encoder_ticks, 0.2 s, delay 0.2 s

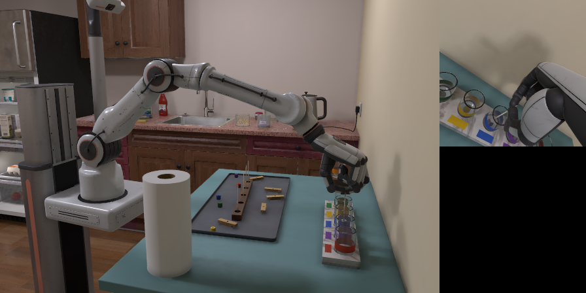R joints -4 40 68 -6 34 -13, 875 83 116, 9 1 -100, 99 11 9, 0, tips 24 56 154, 27 74 156, 10 64 89, -14 60 79, -31 60 72. Torso joints 484. Base. Camera 938 -971 486, -39 89 -22, 92 40 0
2004,2508,2818,1981,2439,1899,0,24,56,154,27,74,156,10,64,89,-14,60,79,-31,60,72,484,0,0,2048

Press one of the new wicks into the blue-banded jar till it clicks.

2004,2515,2843,1995,2402,1905,0,26,66,149,29,65,151,10,64,89,-14,61,79,-31,59,72,484,0,0,2048
